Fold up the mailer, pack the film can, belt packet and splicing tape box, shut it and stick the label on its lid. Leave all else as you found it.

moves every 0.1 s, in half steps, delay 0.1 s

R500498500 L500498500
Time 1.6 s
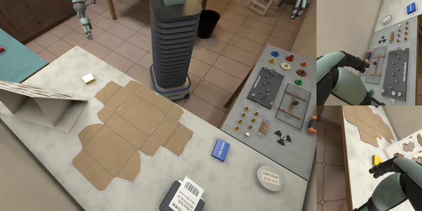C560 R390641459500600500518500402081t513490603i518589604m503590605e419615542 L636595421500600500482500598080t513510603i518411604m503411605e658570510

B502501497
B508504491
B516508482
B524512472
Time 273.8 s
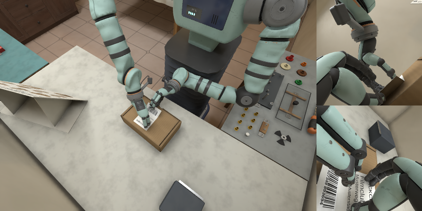C560 R477650318497600497535498406043t513511605i518566606m504567605e452547379 L487645330448557436537582544026t513482604i518444606m503444606e584632333

Ri500502500 L530488537t499496500e517506509
Rt497507499i499502500 L539474540t499496500
Ri499502500m500501500 L539468529t500498501
Rt497506499m500501500 L549464505t501499501
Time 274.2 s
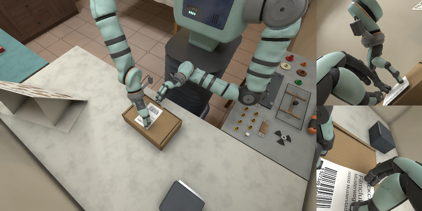C560 R477650318497600497535498406043t515511605i518566605m503567605e452547379 L495641339448557437537582544022t512478604i517444605m503444606e588633335

L561462480
Rt496506499 L567464463e563474462
Rt496507500 L562468460e560468462
L536480474e537480478
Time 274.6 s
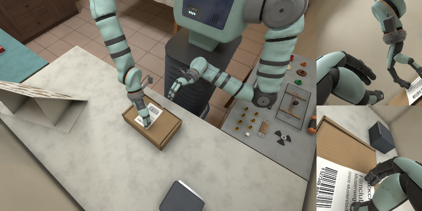C560 R477650318497600497535498406043t514511604i518567605m503567605e452547379 L508634335448558437537582544021t513478605i517444605m503444606e600631331

Ri499502500 L510494490
Rt497506500
Rm501500501
hold
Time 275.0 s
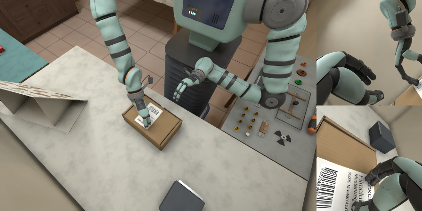C560 R477650318497600497535498406042t513513604i517567605m503567605e452547379 L512632333448557437537582544021t513478605i517444605m503444606e605628328

L499498499
R497502500t497499500i500507501m501506501 L510496479500504500500t500505500i500495500m500495500
R499478501t496492500i500515500m501514500 L529490447500512500500t500510500i500489500m500490500
R501466504499506499500t498481500i500518499m500522499e511462503 L545486426500516500500t500515500i500485500m500485500e572412431
R507470507499520499500t501479499i500513499m500518499e527460494 L554484423500516500500t500518500i500482500m500482500e575394434
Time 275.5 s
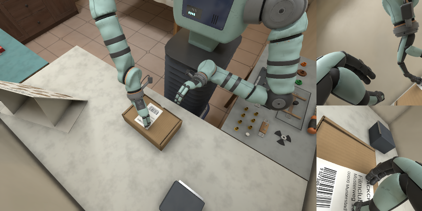C560 R477649318497600497535498406044t511514604i517571606m504569606e452545379 L513632329447557438538582543025t513480605i517442605m503442606e610623323

R511482512499530499500t503485499m499509500e530472488 L555484425500516500500t500519500i500482500m500481500e572388448
R510490513499534499500i501503500e529482489 L553484425499516501500t500518499i500485500m500482500e566388462
R507494513500536500500e526488489 L551484423500516500500e560388476
R505496511500536500500e521492491 L550486422500516500500i500495499m500494499e553394488
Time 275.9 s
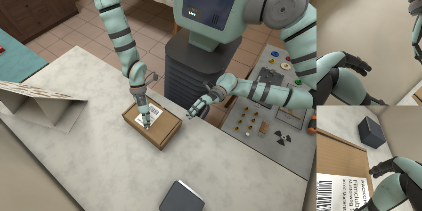C560 R479645319498600497519497402081t512492604i517587605m504589605e458538378 L524629312439557446543582538067t513500605i517420606m503421606e626598311

R507496513499534499500e517496492 L537488440500512500500
R507496513499534499500e513500493 L518492475
R507500513500534500500e511506492 L503496497
R507506513500530500500e506514492
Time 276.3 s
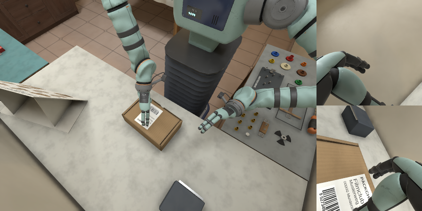C560 R480644321498600497488497401081t513491604i518588605m503588606e462537376 L534627297433558453547582534080t513509604i518413605m503412605e634582309

R504516510499522499500e490528496
R503526506e477544500 L500498503e497502500
R500530503e476546501
R499524501e482540501
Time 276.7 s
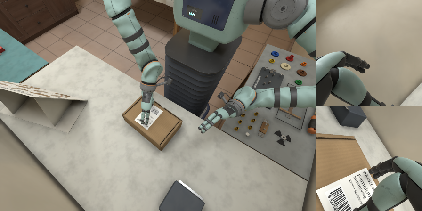C560 R481648323498600497472497404081t513491604i518588605m503588606e460543375 L534627297434558452547582534080t513509604i518413605m503412605e634582309

R500514503e486526503
hold
R500494503e493502504
R499468501e486480514
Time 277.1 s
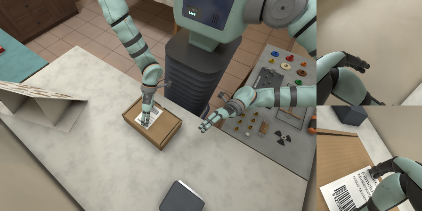C560 R481650323497600496472495404081t512491604i518588605m503589605e457547376 L534627298434557452547582534080t513509604i518413605m503412605e634582309

R494442506e484458521 Le500500500
R488432517500498500500
R475438535500490500500
R455450554503482500500
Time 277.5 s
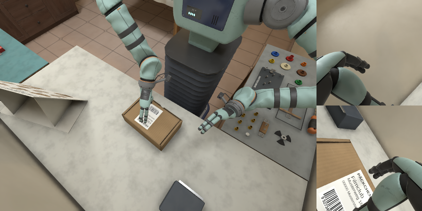C560 R480641324498600497473496404081t513491604i518588605m503588606e453540380 L533627297434558452547582534080t513509604i518413605m503412605e634582309

R441462565504478499500
R433468569503478497500e444464584
R435470571503478497500e444474592
R436468572503478500500e448482599
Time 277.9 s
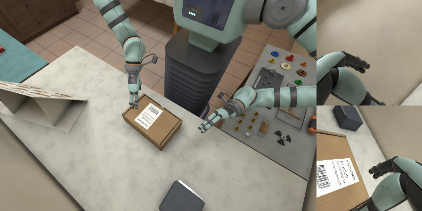C560 R468632337499600498488498401081t513491604i518588605m503588606e441531397 L533627297434558452547582534080t513509604i518413605m503412605e634582309

R436468572503478500500e464474598
R436470572504476499500e480470592
R451476556501482499500e491474566
R475488526501492499500e499484528
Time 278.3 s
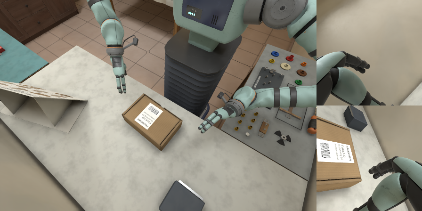C560 R454625352500600499505499400081t513491604i518588605m503588606e432525419 L533627297434558452547582534080t513509604i518413605m503412605e634582309

hold
hold
hold
hold
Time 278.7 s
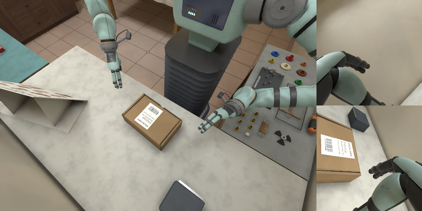C560 R451624356501600500509500400081t513491604i518588605m503588606e432524423 L533627297434558452547582534080t513509604i518413605m503412605e634582309

hold
R498496504 L500496506
hold
R500498503
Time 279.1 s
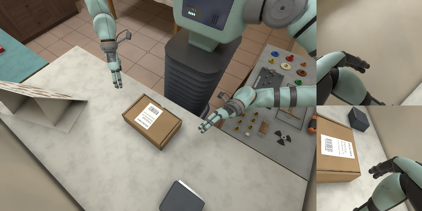C560 R451624356501600500508500400081t513491604i518588605m503588606e432523423 L533627297434558452547582534080t513509604i518413605m503412605e634582309

hold
hold
hold
hold
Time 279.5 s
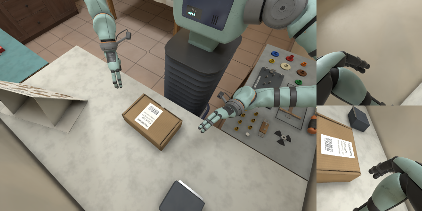C560 R451624356501600500508500400081t513491604i518588605m503588606e432523423 L533627297434558452547582534080t513509604i518413605m503412605e634582309

hold
hold
hold
hold
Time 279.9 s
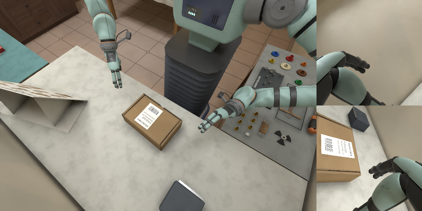C560 R451624356501600500508500400081t513491604i518588605m503588606e432523423 L533627298434558452547582534080t513509604i518413605m503412605e634582309

done
